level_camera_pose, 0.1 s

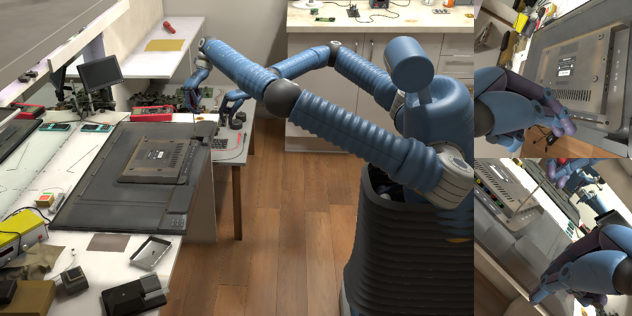R -60 865 1711, -35 94 -1, -94 -35 -4, 1, tips 16 30 144, 15 57 142, 6 35 82, -9 31 70. L -168 773 1625, 14 98 -12, 73 -1 69, 0, tips 17 -53 142, 24 -37 140, 6 -47 143, -9 -36 58. Camera 952, -1 52 85, 100 3 0
R485716678465594499406465496001t500500500i500500500m500500500r500500500 L458693656514598488573499569000t500500500i500500500m500500500r500500500

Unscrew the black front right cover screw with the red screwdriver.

R485716678465594498406465496002t499496500r500500499 L459693654507598484594498533000t502477492i494510495m498521489r500500501
